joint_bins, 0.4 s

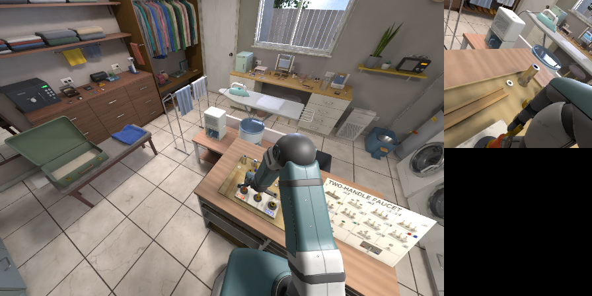R joints -22 50 119 -27 14, 526 215 119, -2 15 -99, 98 19 1, 0, tips 16 35 124, 17 56 126, 7 45 63. Torso joints 847. Base. Camera 16 199 941, 66 22 -71, 32 -95 0

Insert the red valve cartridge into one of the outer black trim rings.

127 139 124 121 129 1 130 145 118 132 111 116 128 128 129 128 128 128 128
